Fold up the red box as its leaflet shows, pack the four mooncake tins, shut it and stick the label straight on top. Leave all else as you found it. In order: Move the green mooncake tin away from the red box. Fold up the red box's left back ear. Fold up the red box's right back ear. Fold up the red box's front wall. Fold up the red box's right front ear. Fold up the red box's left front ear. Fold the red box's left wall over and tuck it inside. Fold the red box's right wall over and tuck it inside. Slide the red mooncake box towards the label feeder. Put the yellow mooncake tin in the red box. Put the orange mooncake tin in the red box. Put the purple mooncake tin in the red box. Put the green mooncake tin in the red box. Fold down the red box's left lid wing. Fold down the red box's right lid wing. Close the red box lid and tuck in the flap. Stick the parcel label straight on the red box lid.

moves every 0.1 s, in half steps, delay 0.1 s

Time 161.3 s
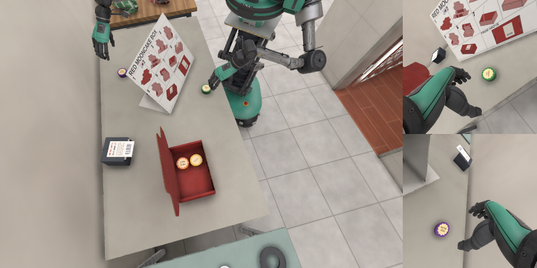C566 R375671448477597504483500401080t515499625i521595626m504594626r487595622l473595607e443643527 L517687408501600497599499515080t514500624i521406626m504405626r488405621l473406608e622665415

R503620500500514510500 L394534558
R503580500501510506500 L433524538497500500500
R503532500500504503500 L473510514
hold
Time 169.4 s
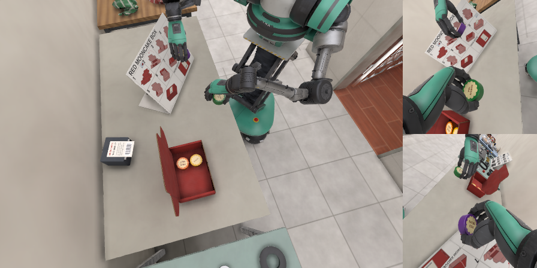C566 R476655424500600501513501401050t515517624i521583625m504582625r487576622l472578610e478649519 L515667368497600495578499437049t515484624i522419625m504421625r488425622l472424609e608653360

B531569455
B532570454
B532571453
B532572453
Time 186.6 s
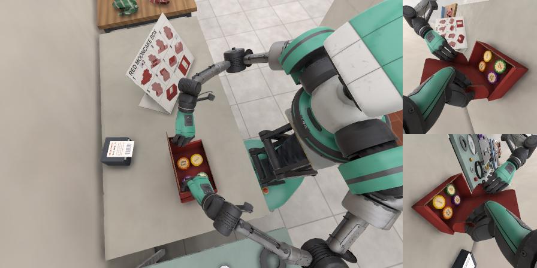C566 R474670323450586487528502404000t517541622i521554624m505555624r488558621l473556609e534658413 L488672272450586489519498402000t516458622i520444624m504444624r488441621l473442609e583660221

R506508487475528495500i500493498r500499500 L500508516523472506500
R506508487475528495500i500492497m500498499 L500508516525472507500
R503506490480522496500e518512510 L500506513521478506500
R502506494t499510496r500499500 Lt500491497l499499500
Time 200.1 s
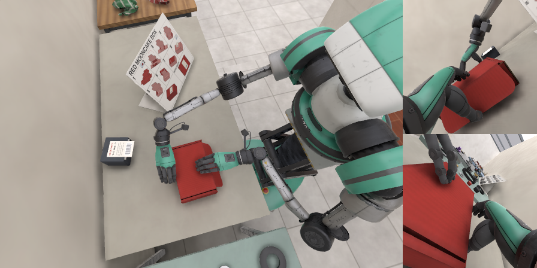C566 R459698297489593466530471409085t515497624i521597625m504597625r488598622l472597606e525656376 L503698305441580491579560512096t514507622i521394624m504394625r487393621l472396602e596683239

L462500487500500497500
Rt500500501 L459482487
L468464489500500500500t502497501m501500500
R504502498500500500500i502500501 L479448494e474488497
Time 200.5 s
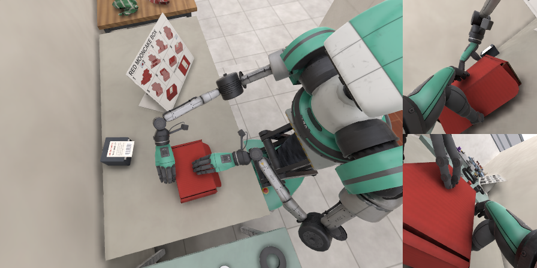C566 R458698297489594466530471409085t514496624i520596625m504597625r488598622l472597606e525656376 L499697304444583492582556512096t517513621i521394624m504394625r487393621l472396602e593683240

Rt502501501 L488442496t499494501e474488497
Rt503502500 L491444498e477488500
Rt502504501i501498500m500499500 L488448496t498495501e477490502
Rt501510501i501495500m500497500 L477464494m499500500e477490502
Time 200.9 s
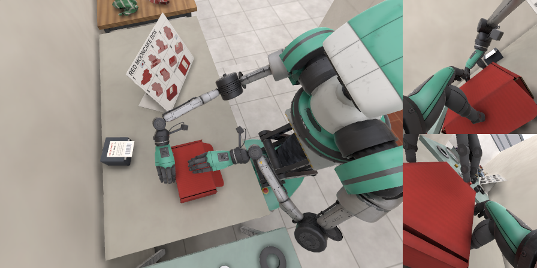C566 R459698297490594467530471409086t514496625i520597626m504597625r488598622l472597606e525656376 L496687303444583492582557512096t518511622i521394624m505394625r487393621l472396602e589681239

Rt500515501i500492500m500495500 L469482490t498498500e479492504
Rt500497499i501503499m500501500 L465494489t499499500e480490502
L466496491
Ri501507499 L478498495t499501501
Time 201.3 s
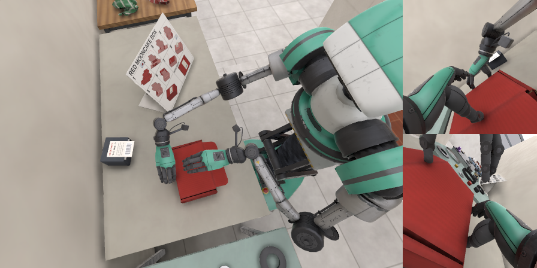C566 R459698297489594466530471409070t515507626i520591626m504593625r488598622l472597606e525656376 L491681301444582491581557512096t516509622i521394624m504394625r487393621l472396602e585679240

R500502500i501505499 L496496499500500500500t499503501
L519490505502500494500
Ri500502500 L535482511503500487500
L540474514504500480500t500501500
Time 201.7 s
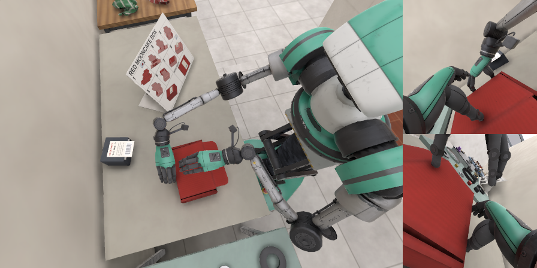C566 R459698297489594466530471409085t515497624i521598625m504597625r488598622l472597606e525656376 L489680301445583492582556512096t515511623i521394624m504394625r487393621l472396602e584678240

L538470513503500474500
Ri501499501 L541472513503500474500t500501500
L541476513503500474500
L519466508503500474500
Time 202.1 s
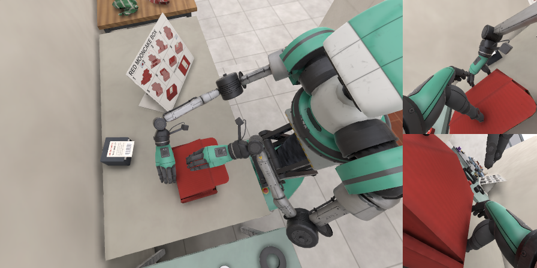C566 R459698297489594466530471409086t515497624i521599625m504597625r488598622l472597606e525656376 L498675303459591494590542514096t515512623i521394624m504394625r487393621l472396602e580678243

Ri500498500 L497454500504500473500e445476530
Ri500498500 L490466500e458478520
Ri500498500 L496486499501500493500
Ri500498500
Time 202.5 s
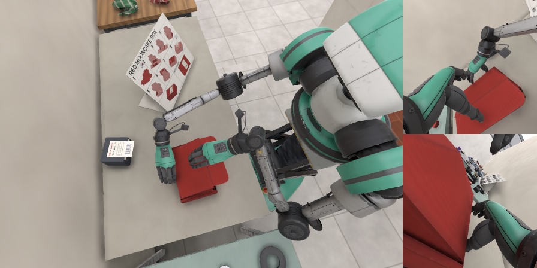C566 R459698297489594466530471409085t515497624i521598625m504597625r488598622l472597606e525656376 L500667304474596496595526514096t515512623i521394624m504394625r487393621l472396602e572675248

hold
hold
L497520497499500514500
L497538495496500530500
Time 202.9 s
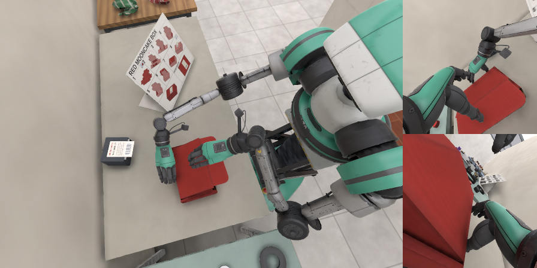C566 R459698297489594466530471409084t515497624i521596625m504597625r488598622l472597606e525656376 L500667304474597496596526514096t515512623i521394624m504394625r487393621l472396602e572675249

L505552497494500539500
L517554501495500537500
Ri501500500 L522562505496500530500
Ri501501500 L519568505495500525500e553512476
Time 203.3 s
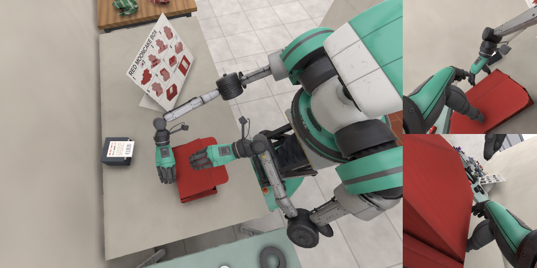C566 R459698297489594466530471409084t515497624i521596625m504597625r488598622l472597606e525656376 L500675304453588493587547513096t515513623i521394624m504394625r487393621l472396602e583679242

L515572504496500520500e545508480
L513572503496500517500e540508486
L515564504498500509500e531508494
L512554504
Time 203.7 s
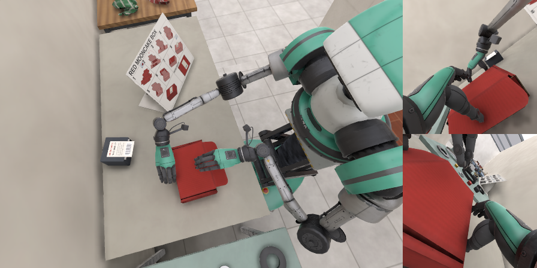C566 R459698297489594466530471409084t515497624i521597625m504597625r488598622l472597606e525656376 L503688304441580491579560512096t515512623i521394624m504394625r487393621l472396602e593681238

L503548500501500498500
L494550498t501501500
L491534495
hold
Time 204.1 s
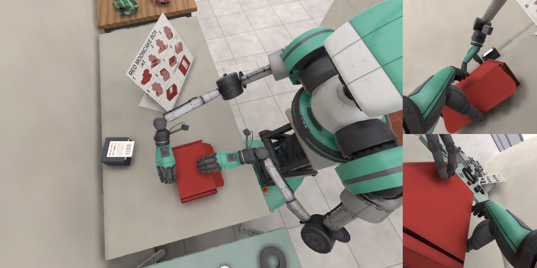C566 R459698297489594466530471409084t515497624i521597625m504597625r488598622l472597606e525656376 L504697305440580492579560512096t515513623i521394624m504394625r487393621l472396602e596683238

L498502499500500500500
Lt500496501
Ri500501500
L490498497t500496501
L477494494t499495502
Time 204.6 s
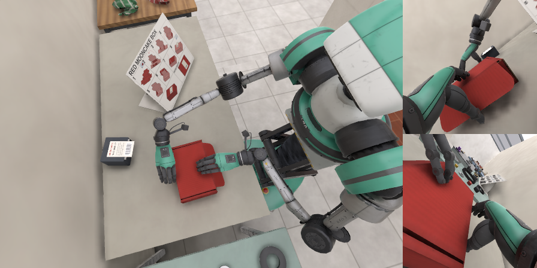C566 R459698297489594466530471409085t515497624i521597625m504597625r488598622l472597606e525656376 L504699305441580492579560512096t516515622i521394624m504394625r487393621l472396602e597683238

L469480490498502499500t499494502
Rt500499500 L472464493500502497500t499492503
Ri502500500 L481450495t499491503e471488497
L490444497e473488499
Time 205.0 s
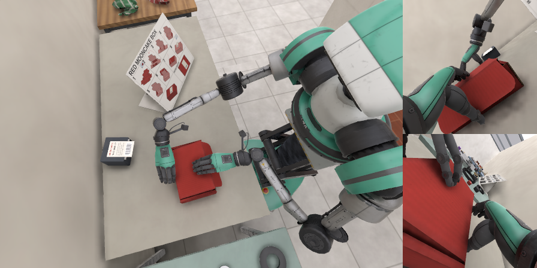C566 R459698297489594466530471409085t515497624i520597625m504597625r488598622l472597606e525656376 L499696303442581492580559511096t516516622i521394624m504394625r487393621l472396602e594682238

L490444497500500500500t499491503e474490500
L487446497500500497500e472490503
Ri503500500 L481458495
Rt500501500 L471472492t499494502
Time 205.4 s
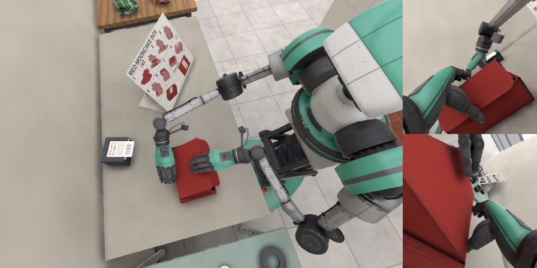C566 R459698297489594466530471409086t515496624i520597625m504597625r488598622l472597606e525656376 L497685303443582492581558511096t515512623i521394624m504394625r487393621l472396602e589680238

L465488489500500500500
L462492490t499496501
L471494492
L483496496t499497501
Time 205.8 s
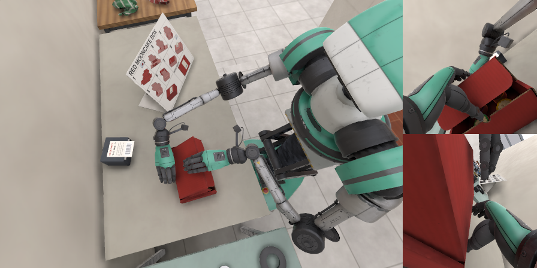C566 R458698297489594466530471409085t515497624i521596625m504597625r488598622l472597606e525656376 L491681301444582492582557511096t515510624i521394624m504394625r487393621l472396602e585678239

L504494501501500498500
L526486509502500491500t500498501
L540476512503500484500
L541470513503500477500t500499500e477492512
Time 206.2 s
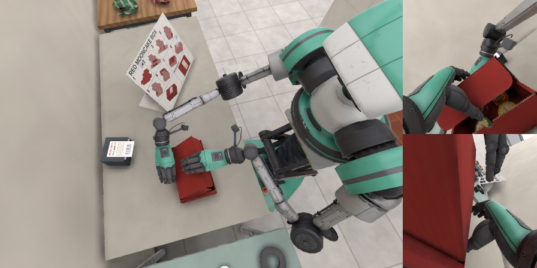C566 R458698297489594466530471409085t515497624i521597625m504597625r488598622l472597606e525656376 L491679301446584492583555512096t515510624i521394624m504394625r487393621l472396602e584678239

L541472513504500473500e472490516
Ri502500499 L544476515504500473500
L534472512503500474500t500502500
Ri501500500 L509456505504500473500t501503499
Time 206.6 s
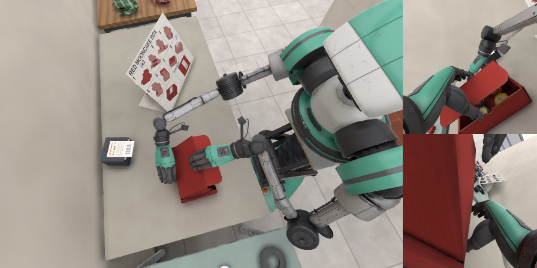C566 R459698297489594466530471409085t515497624i522597625m504597625r488598622l472597606e525656376 L500674304461592495591540513096t515509624i521394624m504394625r487393621l472396602e580677242

Ri500501500 L493456499503500477500
L493476499
Ri499500500
L503502500500500500500
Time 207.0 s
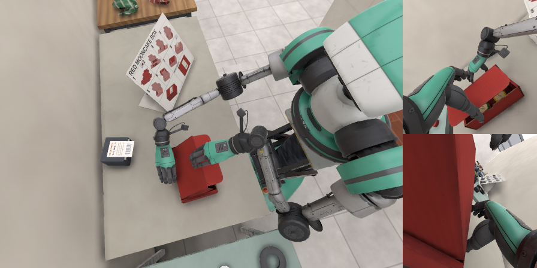C566 R459698297489594466530471409085t515497624i522597625m504597625r488598622l472597606e525656376 L501667304474597497596526514096t515512623i521394624m504394625r487393621l472396602e572675248

hold
L497502500500500497500t499495502i500502501m500503500r500504500l500502501
Ri499500500 L485500496500500490500i500505501m500505500r500506500l501503502
L475498493503500484500t500493501m500505500
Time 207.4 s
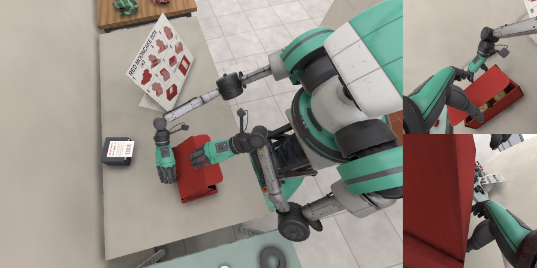C566 R459698297489594466530471409085t515497624i522597625m504597625r488598622l472597606e525656376 L501667304475597496596525514096t515511623i521395624m504394625r487394621l472396602e572675248

L477504494503500487500t500496500i500505500m500505500r500505500
L482514493t500498500i500502500m500501500r500506500l500504502
L490526497t500491501i499507501m500504500l500505503
L493532497t500496500i500504500m500505500r500504500l500502501
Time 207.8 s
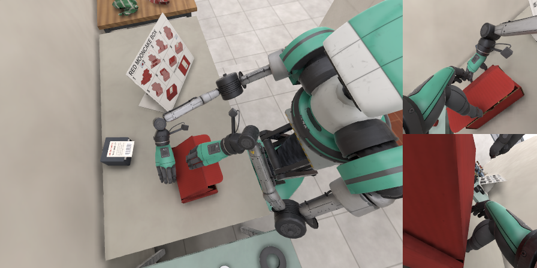C566 R459698297489594466530471409085t515497624i521597625m504597625r488598622l472597606e525656376 L497667303483599498597517514088t515504625i521401625m504400625r488402621l472399604e569673250

L495534496499500504500i500504500r500503500l500502501
L495534496497500510500t500498499i500503499m500505500r500505500l500505502
L495532496496500517500t500496500i500504500m500505500
L495528496497500523500t499495500i500502500m500502500r500505500l500505502
